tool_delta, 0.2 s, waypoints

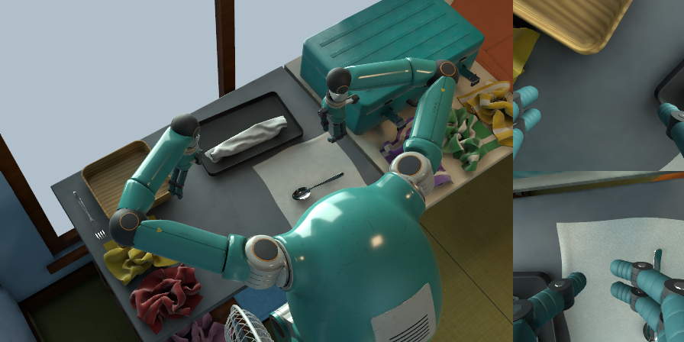R 258 1583 1116, 1 100 -3, 52 -3 -86, 22, tips 0 -20 146, 12 19 147, -12 19 147. L -162 1565 939, -4 100 -3, 46 5 89, 110, tips 0 65 146, 12 -63 147, -12 -63 147. Base. Camera 2466, 2 85 52, 100 -2 0

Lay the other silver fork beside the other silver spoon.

R500500500t500500500i500500500m500500500 L518486499499499480500t500500500i500500499m500500500 B500500500
